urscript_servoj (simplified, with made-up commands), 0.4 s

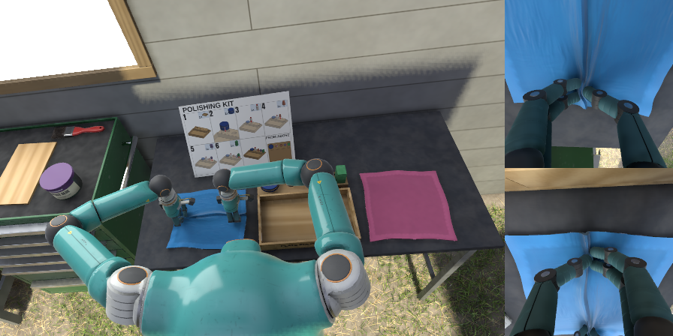R joints 91 21 -84 86 81 -77 -96, 415 56 16, 0 0 -100, -100 -1 0, 0, tips 0 -4 141, 12 10 144, -12 9 144. L joints 66 70 -68 112 -103 76 -122, 413 263 17, 0 0 -100, -100 0 0, 1, tips 0 0 141, 12 -19 144, -12 -19 144. Torso joints 470. Base. Camera -196 -127 1141, 59 8 -81, -2 -99 -12
right: servoj([1.5806, 0.3686, -1.4722, 1.4978, 1.4157, -1.3505, -1.6838])
right: rq_move(255)
right: set_thumb([0.000, -0.004, 0.141])
right: set_index([0.012, 0.010, 0.144])
right: set_middle([-0.012, 0.009, 0.144])
left: servoj([1.1443, 1.2161, -1.1912, 1.9532, -1.7973, 1.3331, -2.1339])
left: rq_move(252)
left: set_thumb([0.000, 0.000, 0.141])
left: set_index([0.012, -0.019, 0.144])
left: set_middle([-0.012, -0.019, 0.144])
set_torso([0.470])
set_base([0.000, 0.000, 0.0000])

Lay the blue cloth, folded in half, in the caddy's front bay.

right: servoj([1.6141, 0.3902, -1.4419, 1.5316, 1.4460, -1.3892, -1.6713])
right: set_thumb([0.000, 0.011, 0.133])
right: set_index([0.012, -0.003, 0.139])
right: set_middle([-0.012, -0.007, 0.137])
left: servoj([1.1813, 1.2501, -1.1627, 1.9887, -1.7420, 1.3791, -2.1305])
left: rq_move(254)
left: set_thumb([0.000, -0.016, 0.131])
left: set_index([0.012, -0.004, 0.139])
left: set_middle([-0.012, -0.005, 0.139])
